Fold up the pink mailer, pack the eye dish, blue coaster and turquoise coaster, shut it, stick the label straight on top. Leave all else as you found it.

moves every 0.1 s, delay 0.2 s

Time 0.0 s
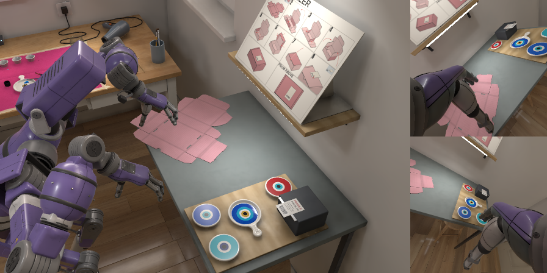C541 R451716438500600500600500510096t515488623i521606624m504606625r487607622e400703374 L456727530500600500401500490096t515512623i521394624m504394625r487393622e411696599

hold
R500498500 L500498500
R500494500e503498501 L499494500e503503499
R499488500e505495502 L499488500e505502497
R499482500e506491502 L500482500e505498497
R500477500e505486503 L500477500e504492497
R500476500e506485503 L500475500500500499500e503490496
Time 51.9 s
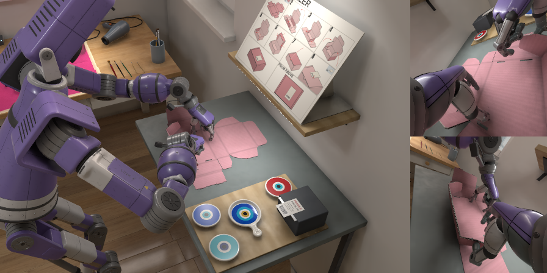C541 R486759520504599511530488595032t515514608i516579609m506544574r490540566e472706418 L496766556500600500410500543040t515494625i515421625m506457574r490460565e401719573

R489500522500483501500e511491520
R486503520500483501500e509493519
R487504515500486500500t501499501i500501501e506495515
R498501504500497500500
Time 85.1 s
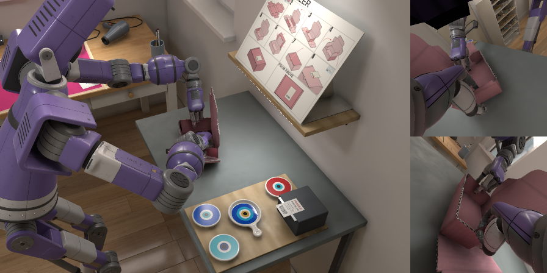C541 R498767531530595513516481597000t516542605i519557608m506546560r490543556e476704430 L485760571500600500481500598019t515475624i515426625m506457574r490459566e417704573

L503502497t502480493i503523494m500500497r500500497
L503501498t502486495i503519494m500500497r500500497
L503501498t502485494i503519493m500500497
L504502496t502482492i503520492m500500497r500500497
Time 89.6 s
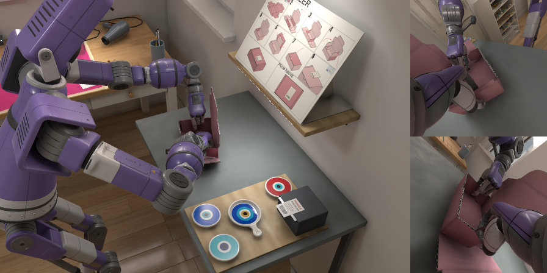C541 R498767530530595513516481597000t516542605i519556608m506546560r490543556e476704429 L487764569502600501483499598003t516466623i516441623m507456558r490458558e419704571

R501517499 L497521503r499499498
hold
Lm500500505
hold
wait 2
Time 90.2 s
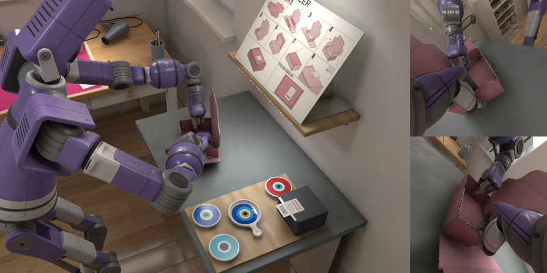C541 R498767530530594513516481597000t516542605i519556608m506546560r490543556e476704430 L487764569502600502483499598002t516466624i516443623m507455558r489457556e419704570

hold
L495517502502500504500
L495514501505500504500
L495510500507500504500
L495507499507500504500
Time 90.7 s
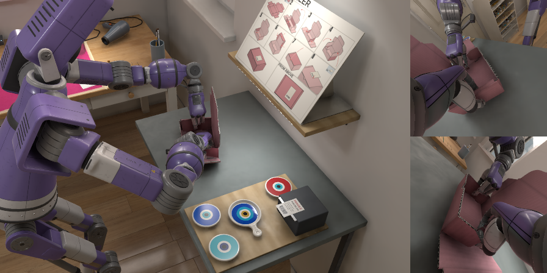C541 R498767530530595513516481597000t516542605i519556608m506546560r490543556e476704429 L487764569501600506483494598002t516465623i516442623m507455558r489457556e418705571

hold
hold
hold
L496508500
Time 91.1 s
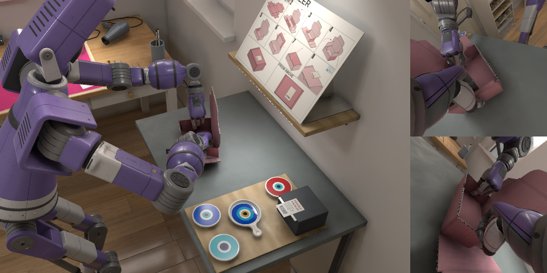C541 R499767531530595513516481597000t516542605i519556608m506546560r490543556e476704429 L487764569500599512483488598001t515465623i516443623m507455560r489457556e417706571

L496511500
L497514500
L497516501500500502500
L496519501
L496520501
L496521501
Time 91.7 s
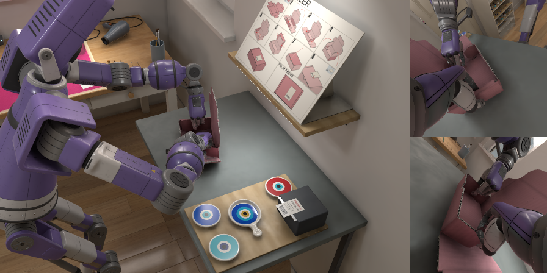C541 R498767530530594513516481597000t516542605i519556608m506546560r490543556e476704430 L487764569500599512483488598001t516465623i516443623m507455559r489457556e417706571

hold
hold
L496521501
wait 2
L496514502
L496508503500500503500
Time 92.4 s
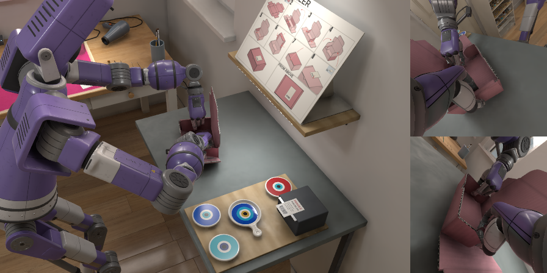C541 R498767530530595513516481597000t516542605i519556608m506546560r490543556e476704430 L487764569501599513483487598001t516466623i517444622m507455559r489457556e417706571

L496508502504500503500
L497508500508500503500
L497509499510500504500
R500516497 L497509499509500503500
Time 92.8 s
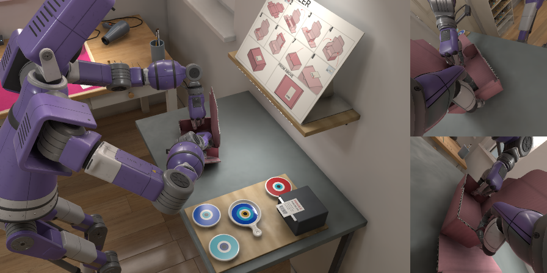C541 R499767531530595513516481597000t516542605i519556608m506546560r490543556e476704429 L487764569499598519483481597000t516464623i516444622m507455560r489457556e416707572

L497508500506500503500
hold
hold
L498508501i503517492
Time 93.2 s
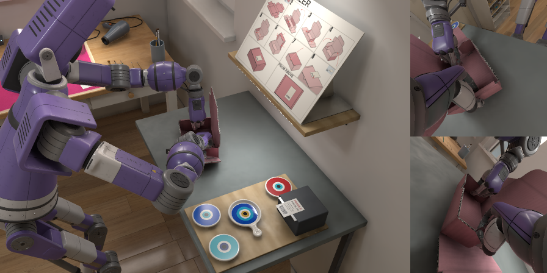C541 R499767531530595513516481597000t516542605i519556608m506546560r490543556e476704429 L486764569497596528484472595000t515464623i517445622m507455561r489457556e416707571

L498510501
L497513501
L496516501
L496518501500500502500
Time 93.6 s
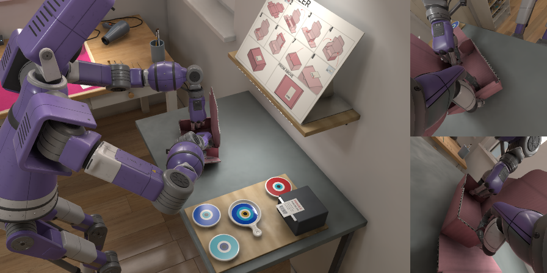C541 R498767530530595513516481597000t516542605i519556608m506546560r490543556e476704429 L487764569498596527483473595000t517464623i523446622m507455561r489457556e416707571

L495519501
L495520502i496514494m500500501
L495520503
L496519503
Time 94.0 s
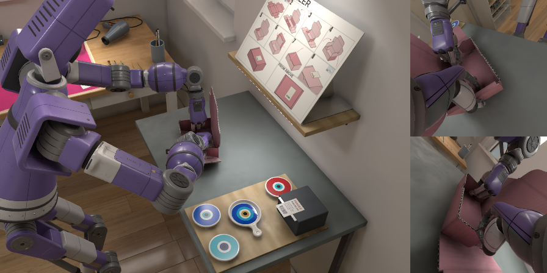C541 R498767530530595513516481597000t516542605i519556608m506546560r490543556e476704429 L487766569498596528483472595000t516466623i521449620m507455562r489457556e416708570

L498518504
L497519504
hold
R501517499 L497518504
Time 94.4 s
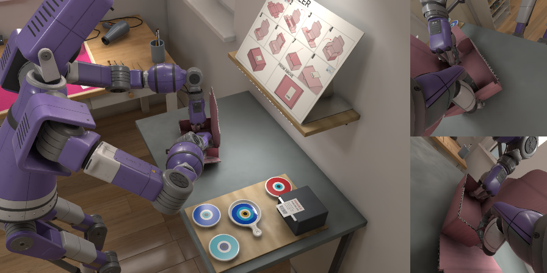C541 R498767530530595513516481597000t516542605i519556608m506546560r490543556e476704429 L486767568498596528483472595000t514467623i517449620m507455562r489457556e416708570

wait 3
L497519504
hold
L497520504
L497520504
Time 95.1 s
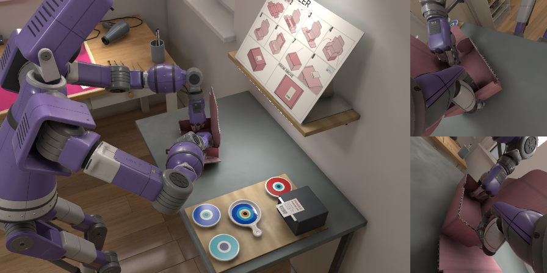C541 R498767530530594513516481597000t516542605i519556608m506546560r490543556e476704430 L486767568498596528484472595000t514467623i518449620m507455562r489457555e416708570

L497520504
hold
L497520504
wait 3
L497513505t503477492i501504500
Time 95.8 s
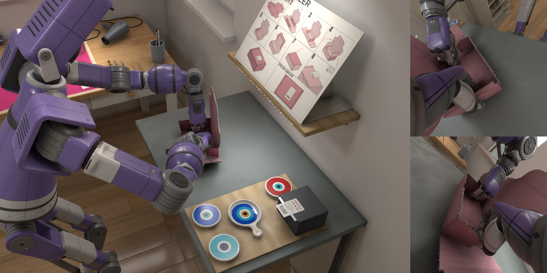C541 R498767530530594513516481597000t516542605i519556608m506546560r490543556e476704430 L487768568498596528483472595000t515468624i518451619m507455562r489457555e417708570

L497507504t502482495i500499502
L497506504t502486496i499496502
Lt502489497i499495502
Lt502491498i499494503
Lt501493498i498493503
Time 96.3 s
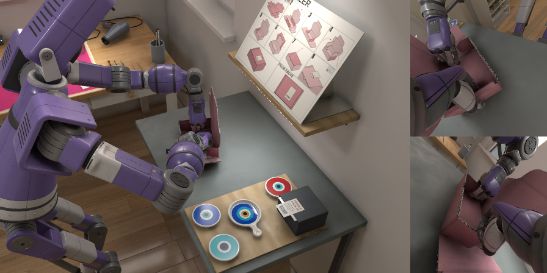C541 R499767531530595513516481597000t516542605i519556608m506546560r490543556e476704429 L486767568497596528484472595001t514467624i518448620m507455562r489456556e416708570

Lt501494499i498492504m500500501
Lt501495499i498491504m500500502r501501500
Lr501501501
Lt502496499m500501502r501502502
Li499491503m500501502
L498506504m500501502r500501503
L497504504t501496499m500500502r500501503
L497502504t501497499
L497500504498499501500
